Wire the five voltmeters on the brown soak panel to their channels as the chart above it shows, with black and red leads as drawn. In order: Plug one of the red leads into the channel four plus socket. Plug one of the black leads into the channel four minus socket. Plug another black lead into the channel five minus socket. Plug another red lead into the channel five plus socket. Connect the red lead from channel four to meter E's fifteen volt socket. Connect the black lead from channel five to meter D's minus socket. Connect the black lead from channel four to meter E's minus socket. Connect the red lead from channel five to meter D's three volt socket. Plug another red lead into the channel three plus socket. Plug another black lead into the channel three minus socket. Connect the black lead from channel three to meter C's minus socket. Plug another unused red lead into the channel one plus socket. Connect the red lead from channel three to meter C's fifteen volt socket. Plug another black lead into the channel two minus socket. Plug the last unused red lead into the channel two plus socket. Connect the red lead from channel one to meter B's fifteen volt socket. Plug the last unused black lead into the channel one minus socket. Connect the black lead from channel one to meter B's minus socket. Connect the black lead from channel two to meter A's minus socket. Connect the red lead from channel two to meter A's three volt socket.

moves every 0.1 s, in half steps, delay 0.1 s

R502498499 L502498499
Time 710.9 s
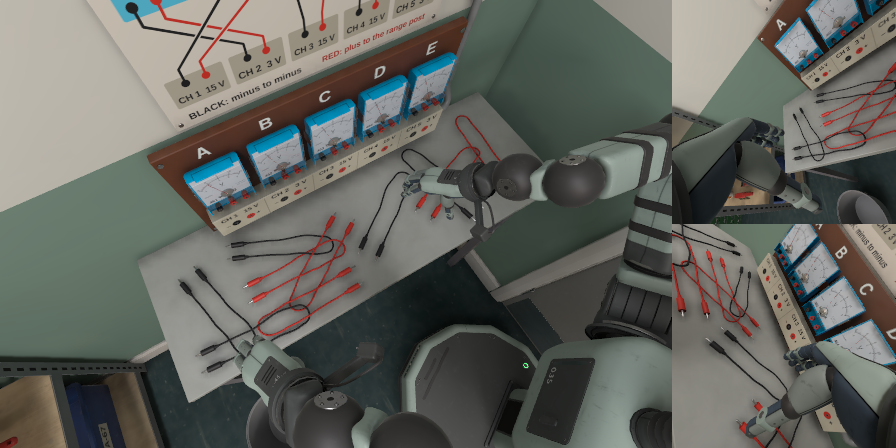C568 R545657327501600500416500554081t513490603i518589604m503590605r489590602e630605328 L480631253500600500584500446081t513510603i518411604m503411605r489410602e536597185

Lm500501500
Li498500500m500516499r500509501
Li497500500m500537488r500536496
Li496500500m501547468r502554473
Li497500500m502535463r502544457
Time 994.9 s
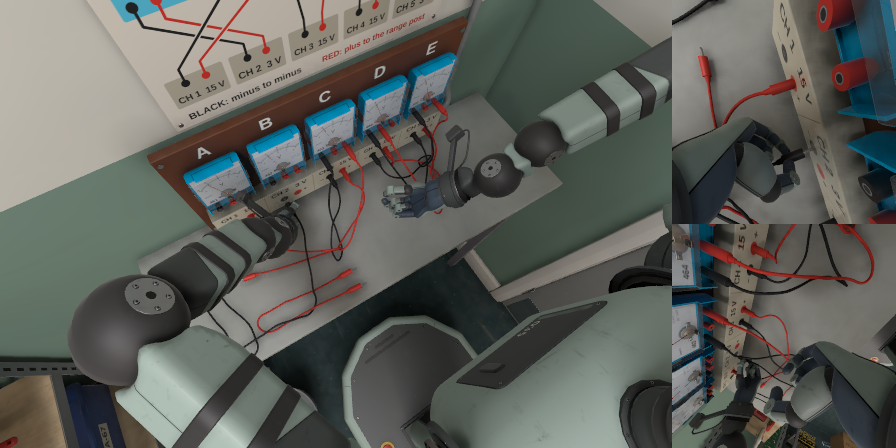C568 R521647324400505497505600505012t514523590i514557591m505536562r492534555e620578344 L476674332533542584534411531002t512472591i516454593m506462552r491464547e455577259

L494498506
L498500501
L501500494
L508500486t505482490i504517488
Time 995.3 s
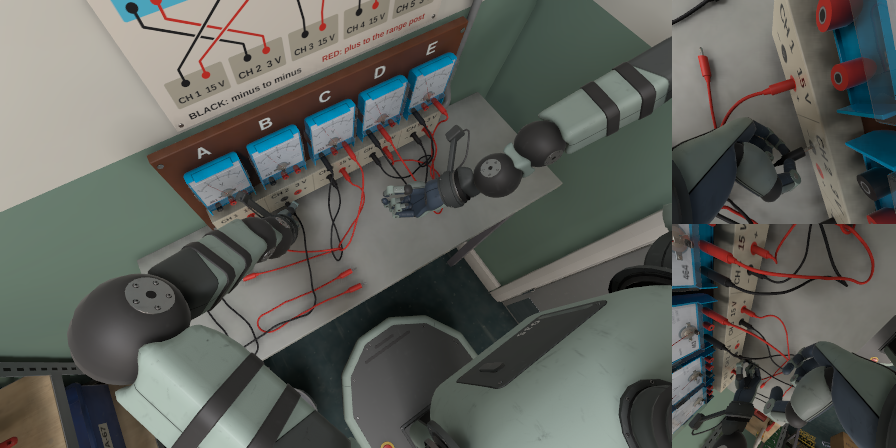C568 R521647324400505497505600505012t514523590i514557591m505536562r492534555e620578344 L476674332532542585534411531002t514472591i515454593m506462552r491464547e455577259

L512500478i504517487
L513498475i504517488
L512498478t502487493i503513491r500500499
Lt502490495i502510494
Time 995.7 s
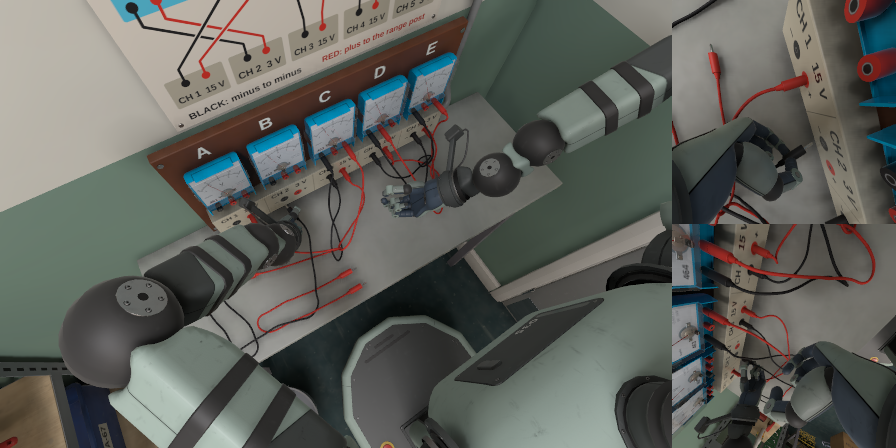C568 R521647324400505497505600505012t514523590i514557591m505536562r492534555e620578344 L478675329532542585534411531002t516472591i515454593m506462552r491464547e455576258

hold
L500498500
hold
hold
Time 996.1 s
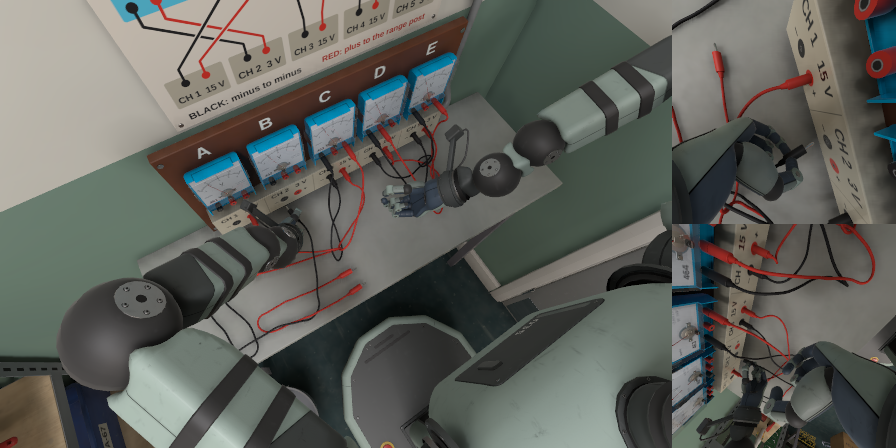C568 R521647324400505497505600505012t514523590i514557591m505536562r492534555e620578344 L478675328532542585534411531002t517472591i517454593m506462552r491464546e454576257

hold
L495496508501504502500
L492494517504508502500
L493494516504508502500
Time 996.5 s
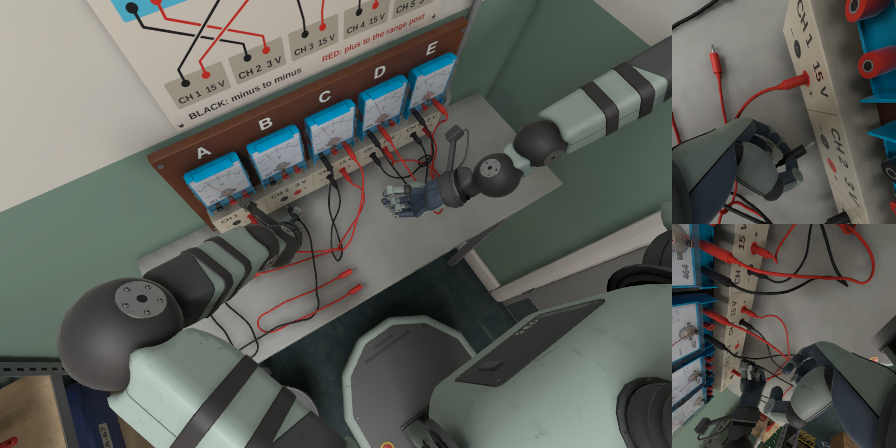C568 R521647324400505497505600505012t514523590i514557591m505536562r492534555e620578344 L477674329534542584535411530002t517472591i517454593m506462552r491464546e455576257

L497496507
hold
hold
hold
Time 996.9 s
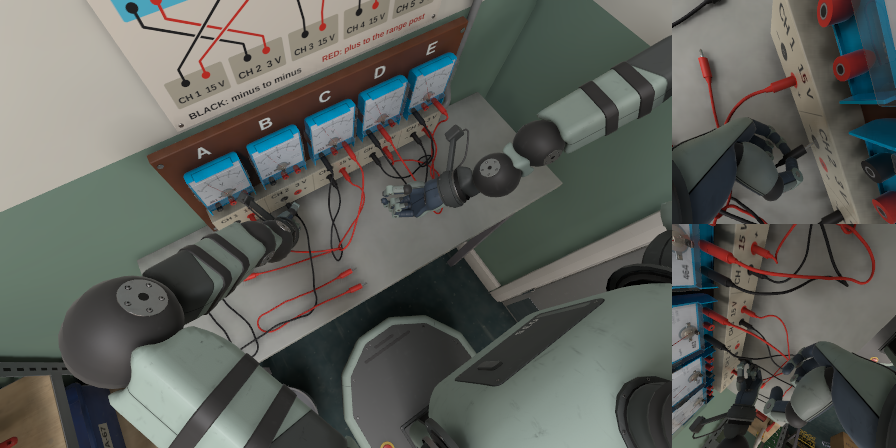C568 R521647324400505497505600505012t514523590i514557591m505536562r492534555e620578344 L477673331536541584537411528002t517472591i517454593m506462552r491464546e455576258

hold
L503502501t500490496i501511493r500500501
L504506502
L500504504
L496502505
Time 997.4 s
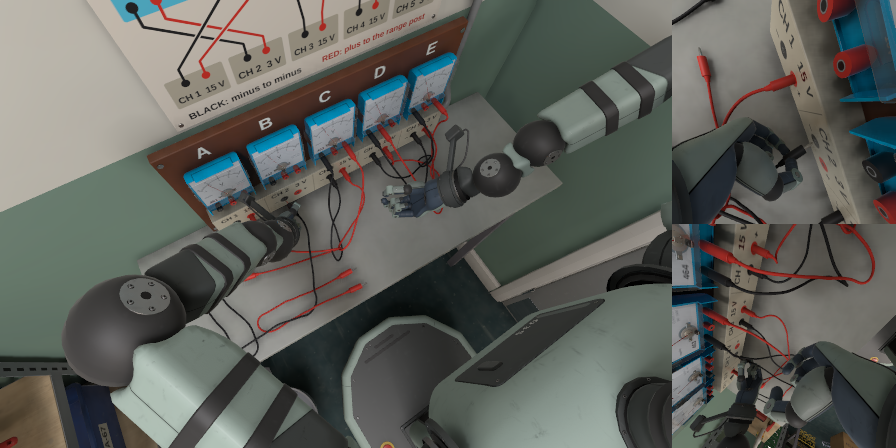C568 R521647324400505497505600505012t514523590i514557591m505536562r492534555e620578344 L477674332536541584537411528002t516472591i515454593m506462552r491464547e455576258

L494500506504500495500
L493498504505498492500
L492496503499496503500
L490494504495496515500t502488494i503512492
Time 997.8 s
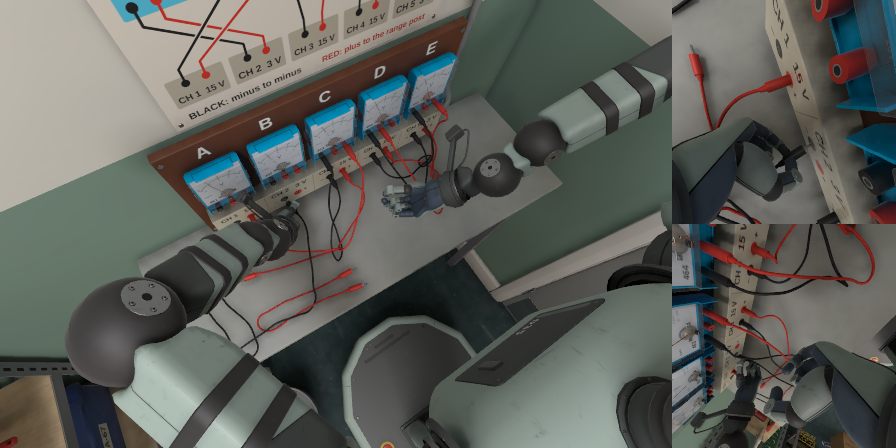C568 R521647324400505497505600505012t514523590i514557591m505536562r492534555e620578344 L476674333536539585534410527002t515472591i515454593m506462552r491464547e454578258

L493496504494498513500t502486493i503513491
Lt502485492i503515490
Lt503483490i504516488
Lt503481489i504518486
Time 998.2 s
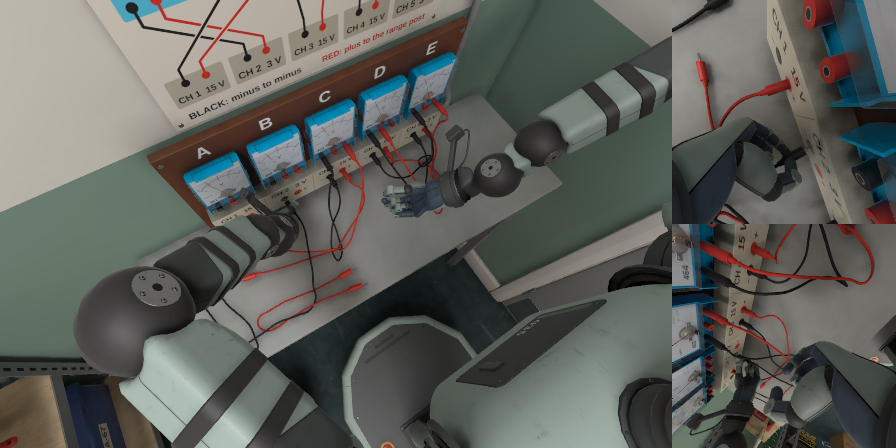C568 R521647324400505497505600505012t514523590i514557591m505536562r492534555e620578344 L475674333532544584539413530002t515472591i515454593m506462552r491464547e457576260

L495496503501500502500
L490494506498498508500
L486490511497498511500
L487490513503498501500
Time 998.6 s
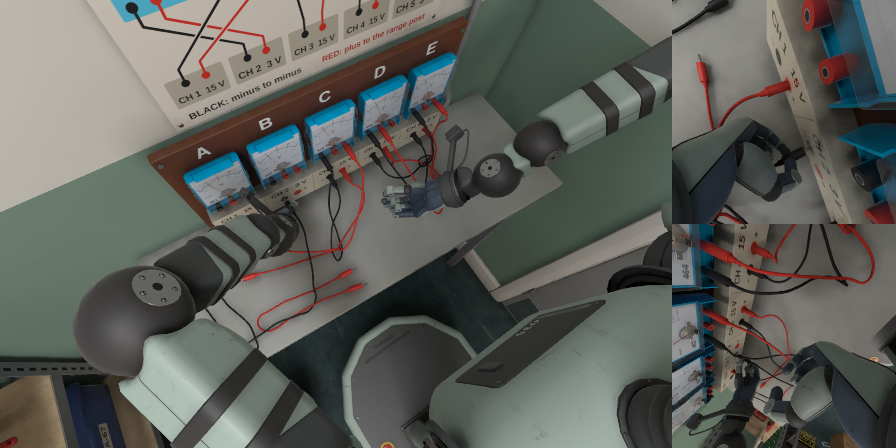C568 R521647324400505497505600505012t514523590i514557591m505536562r492534555e620578344 L475674333531545583541414531002t515472591i516454593m506462552r491464547e457576261

L485492514510498486500
L483492518517498478500
L481492519515498479500
L484492520507498496500
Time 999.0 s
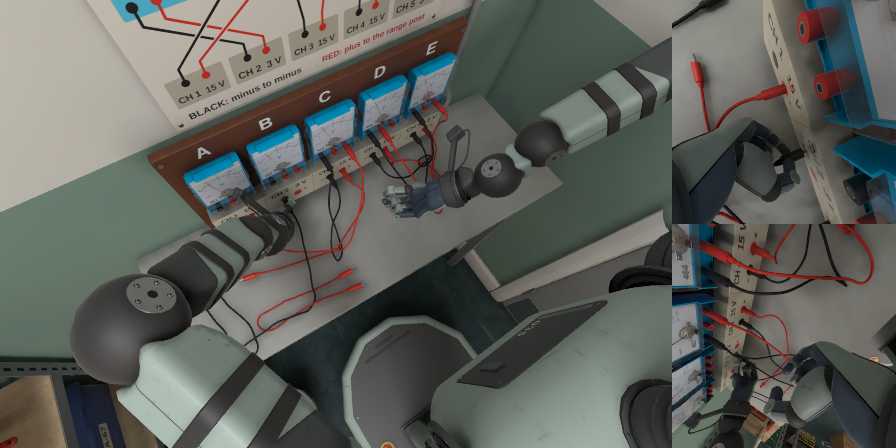C568 R521647324400505497505600505012t514523590i514557591m505536562r492534555e620578344 L474674334534540585534410528002t513472591i515453593m506462552r491464547e455578258

L485490521497498514500
L488490519495500515500
hold
hold
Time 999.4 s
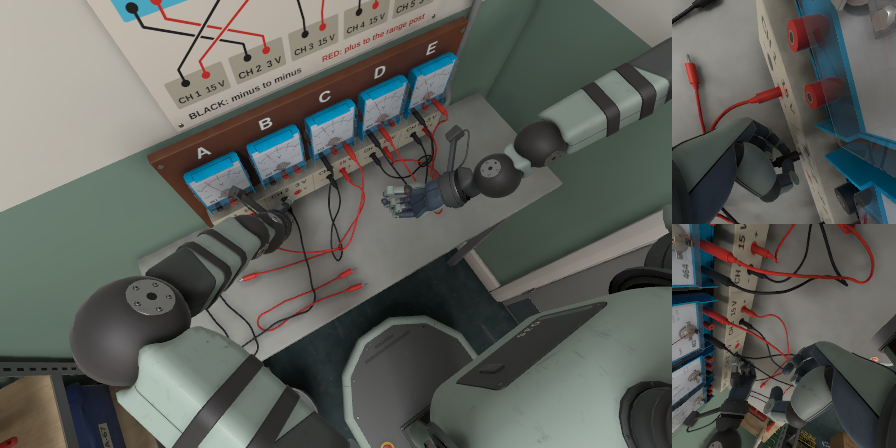C568 R521647324400505497505600505012t514523590i514557591m505536562r492534555e620578344 L473674335533541585536411529001t512471590i515453594m506462552r491464547e455578259

hold
Lt506482490i505520484
hold
L495492508
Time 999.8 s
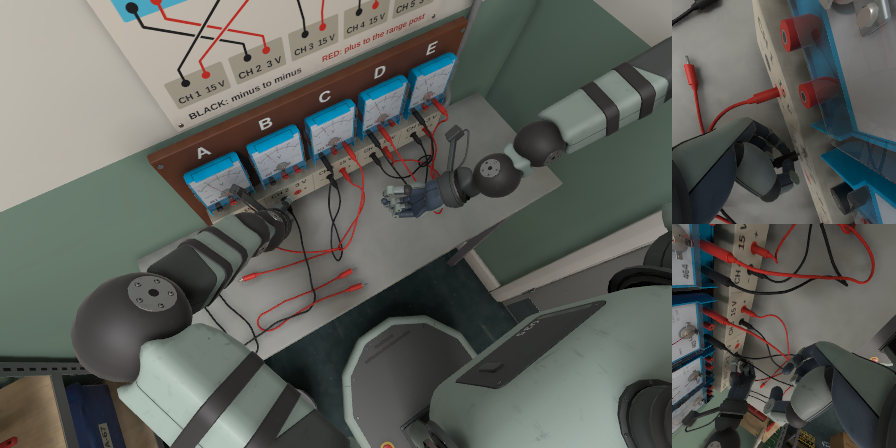C568 R521647324400505497505600505012t514523590i514557591m505536562r492534555e620578344 L473674336534541585536411529001t512471591i515453594m506462552r491464547e456577259

L499496503
hold
L495494510
L491492515
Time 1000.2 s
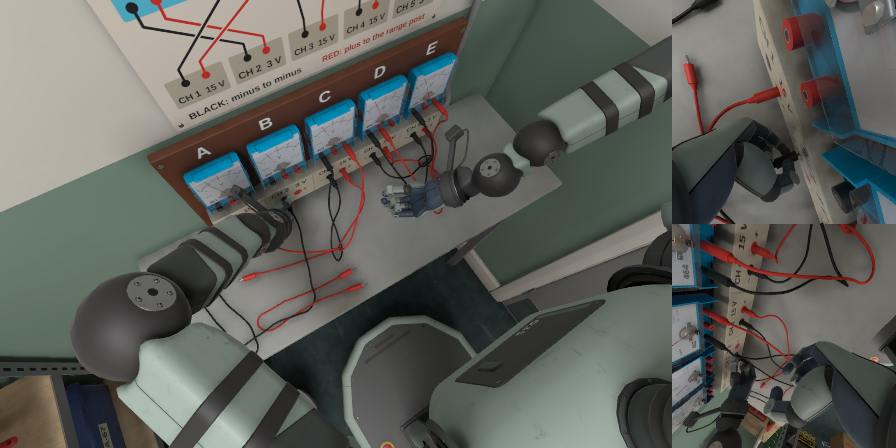C568 R520647324400505497505600505012t514523590i514557591m505536562r492534555e620578344 L473674336533541585536411528002t512471591i515453594m506462552r491464547e455577259

L487490520
L486490523
L487492525
L488492522t505482489i505520485
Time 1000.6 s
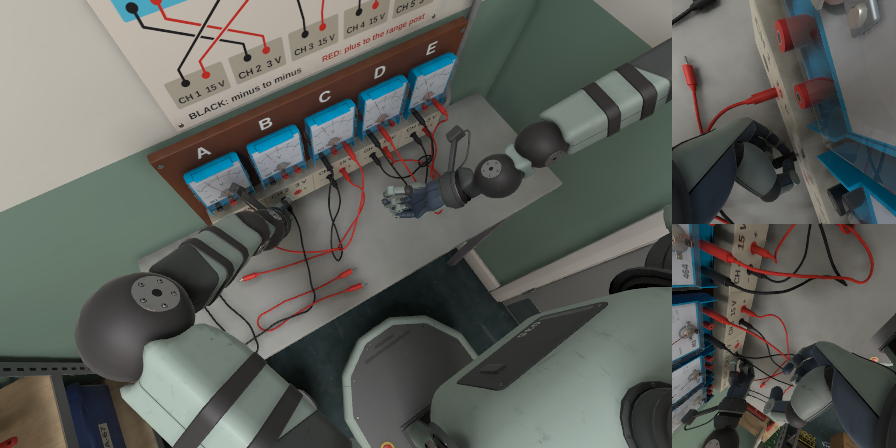C568 R521647324400505497505600505012t514523590i514557591m505536562r492534555e620578344 L472674337534541585536411529002t512471591i515453594m506462552r491464547e456578260

L491492515
L490490514
L489488512
L488488515
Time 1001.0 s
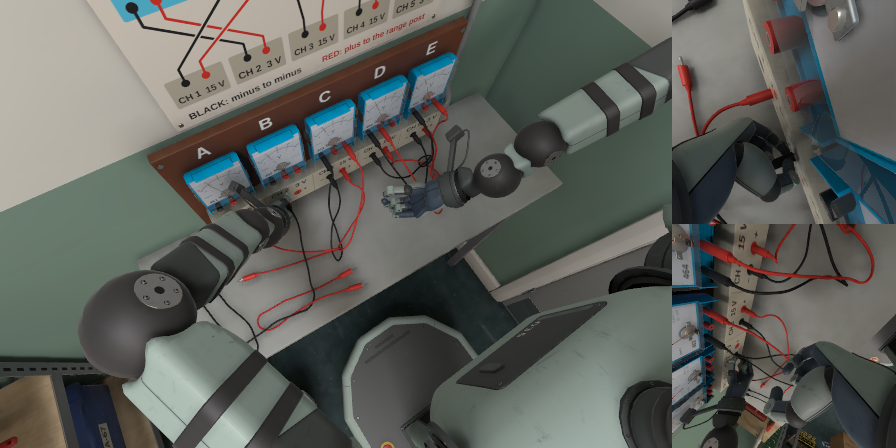C568 R521647324400505497505600505012t514523590i514557591m505536562r492534555e620578344 L472674338533541585536411529001t512471590i515453594m506462552r491464547e456578260

L491486515
hold
L492488517
L492490517
L490490518
hold
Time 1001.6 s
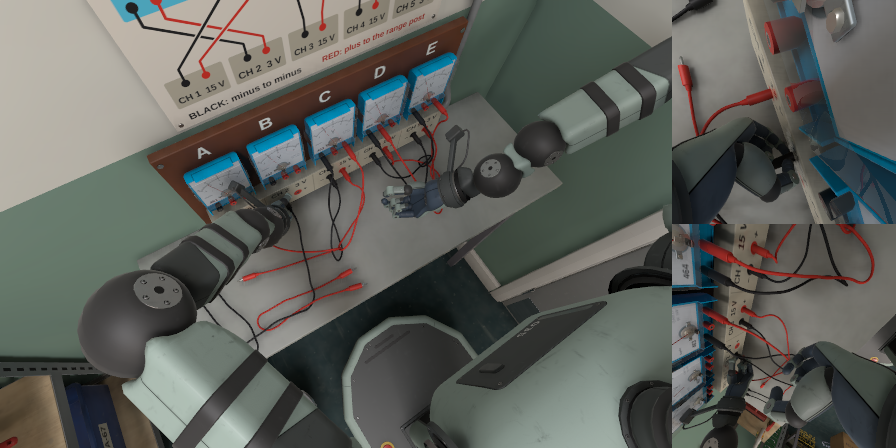C568 R521647324400505497505600505012t514523590i514557591m505536562r492534555e620578344 L472674338533541585536411529001t512471590i515452594m506462552r491464547e456578260

hold
L494494509t503487493i503515490
L498496501t501496499i501505498
L502498496t500501500i500499500
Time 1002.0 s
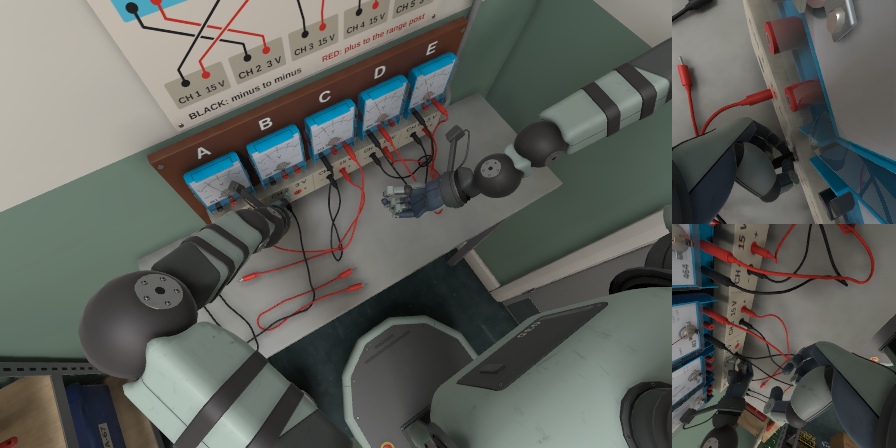C568 R521647324400505497505600505012t514523590i514557591m505536562r492534555e620578344 L472674338533541585536411528001t512471590i515452594m506462552r491464547e456578260

L503498493
L504496491t500501500
L503496489t500501500i499499500
L500492481t500504500i499496500
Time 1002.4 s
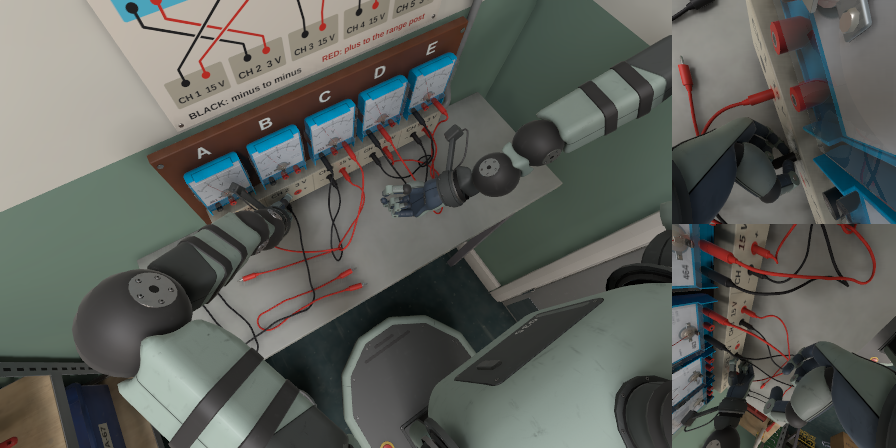C568 R520647324400505497505600505012t514523590i514557591m505536562r492534555e620578344 L472674337533540585536411528003t512472591i515451594m506462552r491464547e456578260

R501498497 L496488472t501501500i500498499m500500501r500500501
L493482455t501504500i500495499m500501503r500501503
L495478444501502502500t501506501i499494498m500501505r500502505
L513480438504512510500t501505500m500500505r500502506
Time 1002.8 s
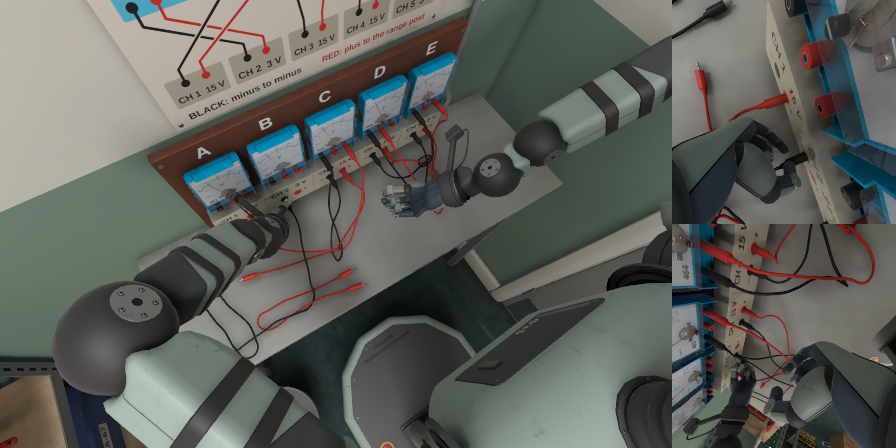C568 R521647324400505497505600505012t514523590i514557591m505536562r492534555e620578344 L471672332533541585537411528007t513474591i515448593m506462553r492464548e453575255

L535486440506522517500t501502500i500498499m499500505
L547492451507534526500t501499500m499500505r500501503
L548494467510540531500r500500502
L547498477511544533500t501499500
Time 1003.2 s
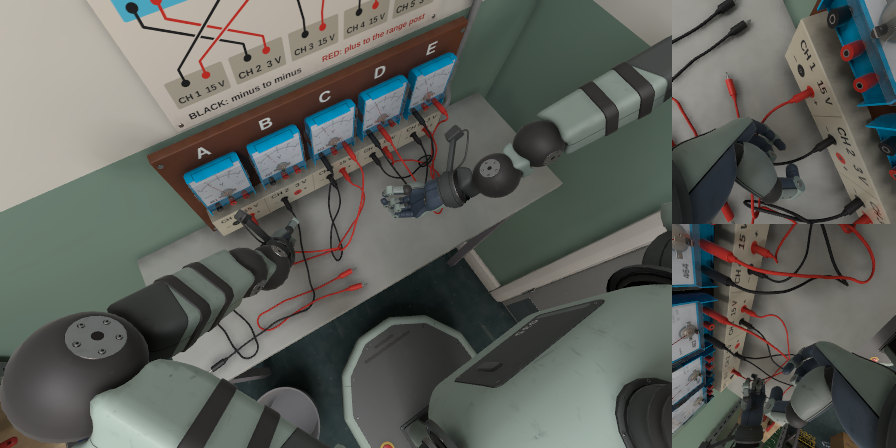C568 R520647324400505497505600505012t514523590i514557591m505536562r492534555e620578344 L477669319540542581550416518013t514479591i514443592m505463560r492466554e451570250

L548498482512544535500m500500501
L546498483511544536500
L545498486511544536500
L546500487511544533500
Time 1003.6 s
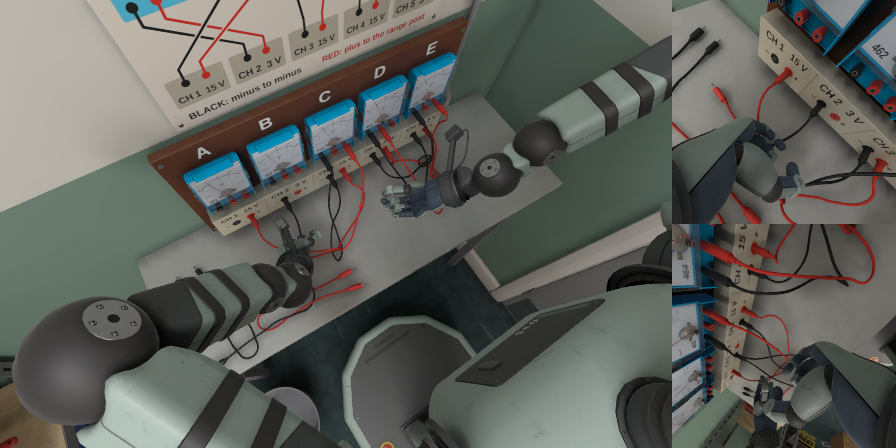C568 R520647324400505497505600505012t514523590i514557591m505536562r492534555e620578344 L487668315553547570572431492012t514478591i514443592m505463562r492466555e453570253

L546500487511544533500
L544498491512544535500
L544498491511544536500
L544500491511544536500
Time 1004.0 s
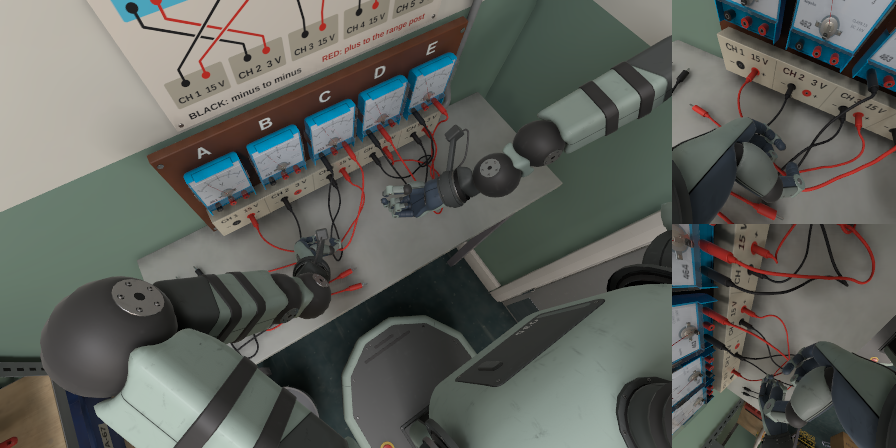C568 R521647324400505497505600505012t514523590i514557591m505536562r492534555e620578344 L496669313560557556580452463012t515478591i514443592m505463562r492466555e456571257

L547500492511546533500
L547498492511546533500
L545498493512544535500
L548500493512544535500
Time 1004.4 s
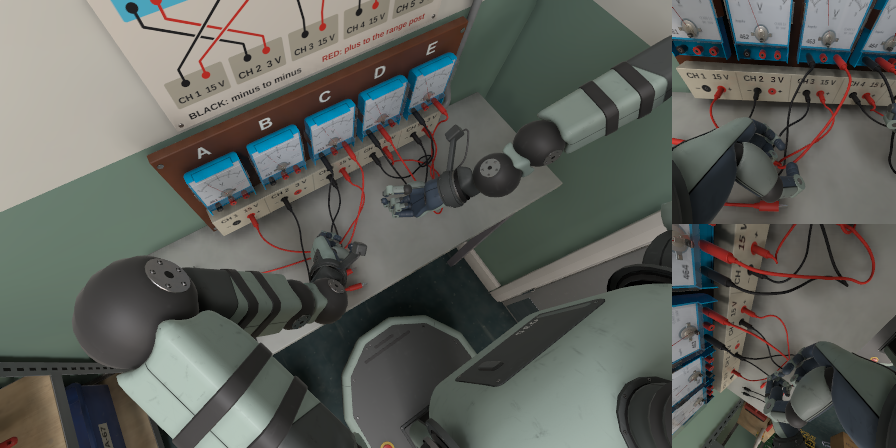C568 R521647324400505497505600505012t514523590i514557591m505536562r492534555e620578344 L506669311560568541572475435012t515478591i514443592m505463562r492466555e459573262

L548500493511544533500
L539500494508536528500
L530500495506524520500
L517500497504514510500
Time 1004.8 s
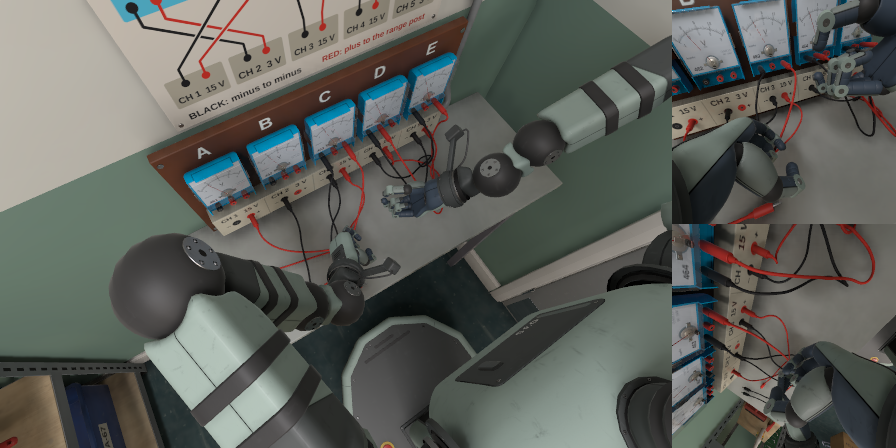C568 R521647324400505497505600505012t514523590i514557591m505536562r492534555e620578344 L515670309553579530553496415012t515478591i514443592m505463562r492466555e464574268

hold
hold
L501498497
L501498497
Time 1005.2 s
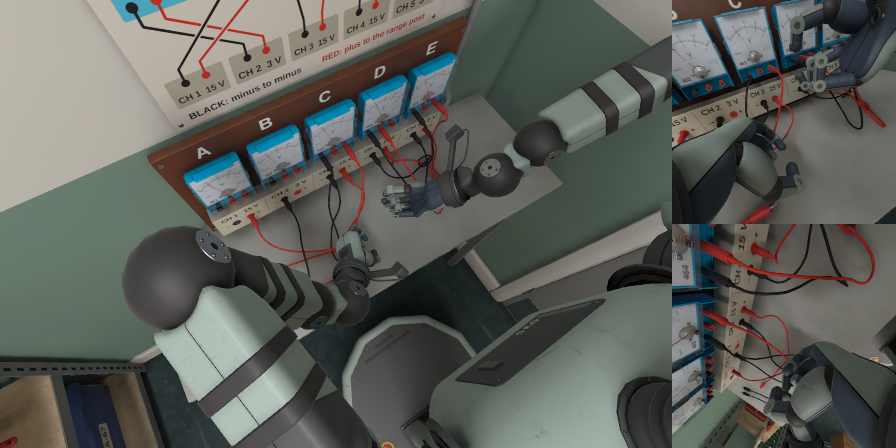C568 R521647324400505497505600505012t514523590i514557591m505536562r492534555e620578344 L517670309552581528548500412012t515478591i514443592m505463562r492466555e465574269

B499501501
B494507511
B484517529
B475526544
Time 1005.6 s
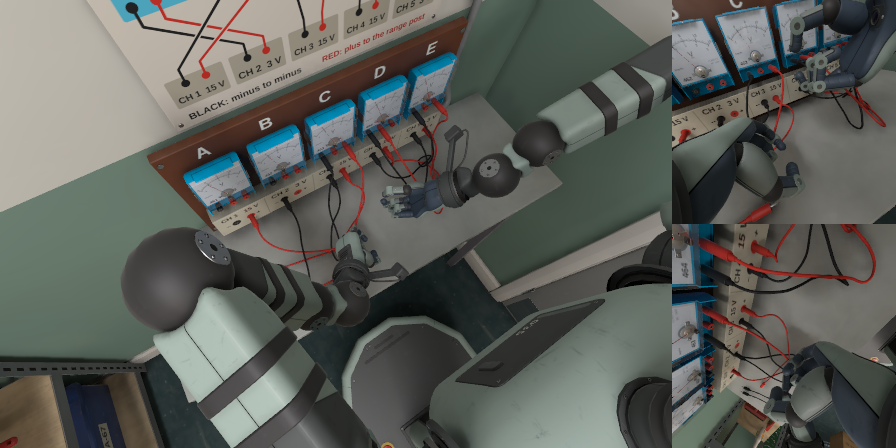C568 R520647323400505496505600504012t514523590i514557591m505536562r492534555e618578343 L516670308551581528549499413012t515478591i514443592m505463562r492466555e465574267

B471530548
B476525540
B486514523
hold
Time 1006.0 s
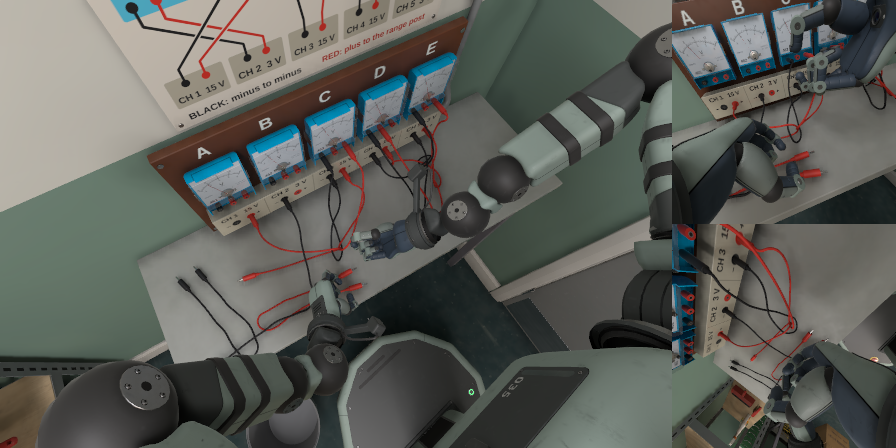C568 R504646299402505483504600506012t514523590i514557591m505536562r492534555e600578334 L503669284548580535559500419012t515478591i514443592m505463562r492466555e457574238

hold
hold
hold
hold
